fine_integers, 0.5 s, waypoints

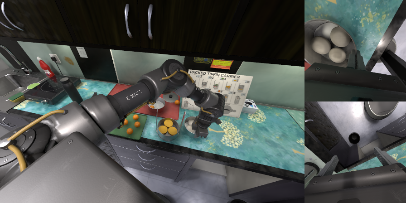R 355 -524 327, 0 0 -100, 0 100 0, 110. L 551 3 41, 0 0 -100, -91 -41 0, 3. Base. Head 33 44. Camera 119 44 658, 61 39 -69, 54 -84 0
35506,-52367,32656,-1,-31412,-6,11000,55066,332,4118,-26370,17062,71,266,0,0,0,5704,7680

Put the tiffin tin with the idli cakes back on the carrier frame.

35496,-52364,32664,-1,-31415,-3,11000,54352,1074,23983,-26186,17319,28,0,1,3,-1,5701,7681
